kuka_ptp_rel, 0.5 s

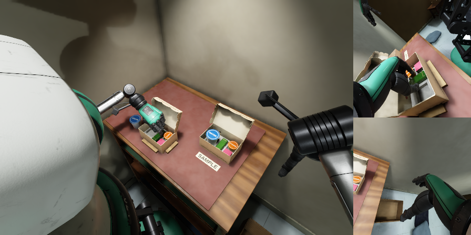R joints 84 37 -64 111 -126 96 -117, 510 -80 296, 0 0 -100, 100 0 0, 96, tips 15 -12 123, 21 106 124, 4 106 125, -13 107 122, -28 104 102. L joints -30 35 37 113 95 -86 -85, 289 364 56, 17 -17 -97, -31 93 -22, 18, tips 15 -23 124, 15 -70 125, 7 -43 73, -9 -40 65, -21 -39 59. Torso joints 287. Base. Camera 180 -144 687, 26 63 -73, 89 -45 -7

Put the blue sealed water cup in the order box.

R: PTP_REL {A1 0.08, A2 -0.05, A3 0.02, A4 0.00, A5 0.03, A6 0.09, A7 0.02}
L: PTP_REL {A1 -4.85, A2 0.20, A3 12.78, A4 6.04, A5 2.55, A6 -4.85, A7 10.93}
L: GRIP(39.7)
L: SET_thumb({thumb_x -0.2, thumb_y 15.8, thumb_z 0.0})
L: SET_index({index_x 0.1, index_y -16.5, index_z 0.1})
